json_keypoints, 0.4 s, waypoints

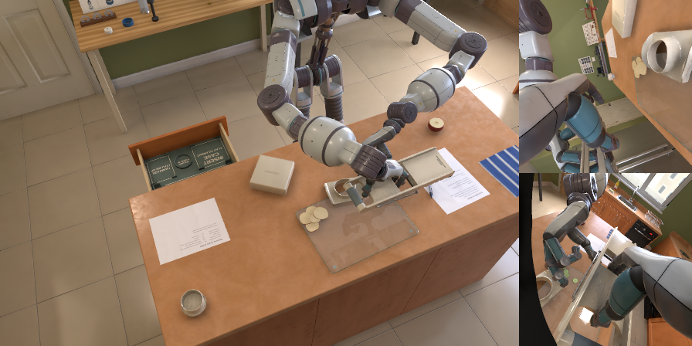R 822 -262 433, -2 -4 -100, 0 100 -4, 101, tips 22 -2 154, 29 119 154, 5 119 155. L 745 -229 404, 84 -38 -38, 41 91 -1, 58, tips 22 -5 154, 21 -111 154, 8 -54 93. Base. Camera 1466 -956 1681, -57 22 -79, 42 91 -5
{"right": {"points": [825.0, -256.9, 552.7, 822.8, -322.3, 435.3, 822.2, -201.2, 430.4], "thumb": [21.7, -2.4, 153.6], "index": [28.8, 118.9, 154.5], "middle": [5.4, 119.4, 154.9]}, "left": {"points": [644.4, -183.2, 449.6, 761.4, -193.8, 403.6, 729.5, -264.7, 404.5], "thumb": [22.3, -4.7, 153.5], "index": [21.1, -111.5, 154.2], "middle": [8.5, -54.1, 93.0]}, "base": [0.0, 0.0, 0.000]}

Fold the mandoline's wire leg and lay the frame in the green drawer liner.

{"right": {"points": [819.9, -261.8, 555.0, 819.1, -319.2, 437.1, 818.1, -213.3, 433.1], "thumb": [20.7, 30.2, 154.6], "index": [29.4, 95.2, 156.3], "middle": [5.8, 108.0, 154.4]}, "left": {"points": [640.8, -188.6, 451.7, 758.2, -198.5, 406.5, 725.9, -270.1, 406.5], "thumb": [18.3, -3.7, 152.5], "index": [21.0, -111.8, 154.2], "middle": [8.5, -54.1, 92.9]}, "base": [-47.0, -52.5, -0.040]}
